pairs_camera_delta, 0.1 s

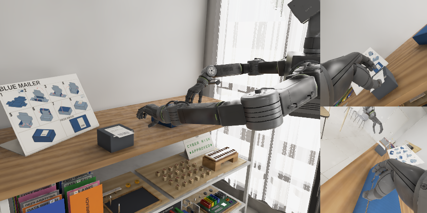R 189 -15 1436, -12 98 18, -73 4 -68, 57, tips 13 5 104, 18 74 105, 3 74 105, -10 75 102, -23 75 92. L -52 58 1059, -43 63 65, 52 76 -39, 32, tips 13 -18 104, 18 -62 105, 3 -64 105, -11 -63 102, -23 -64 92. Base. Camera 487, 2 -96 -27

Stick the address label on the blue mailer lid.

R: position x=+0 y=+0 z=+0 rotation rx=-0.1 ry=+0.0 rz=+0.0 grip=+1 thumb thumb_x=+0 thumb_y=+0 thumb_z=+0 middle middle_x=+0 middle_y=-1 middle_z=+0 ring ring_x=+0 ring_y=+1 ring_z=+0 little little_x=+0 little_y=+2 little_z=+0 | L: position x=-40 y=+11 z=-27 rotation rx=+4.6 ry=-1.4 rz=+4.1 grip=-8 thumb thumb_x=+0 thumb_y=-3 thumb_z=+0 index index_x=+0 index_y=+3 index_z=+0 middle middle_x=+0 middle_y=+3 middle_z=+0 ring ring_x=+0 ring_y=+0 ring_z=+0 little little_x=+0 little_y=+1 little_z=+0 | base forward=+0 left=+0 turn_left=+0.0
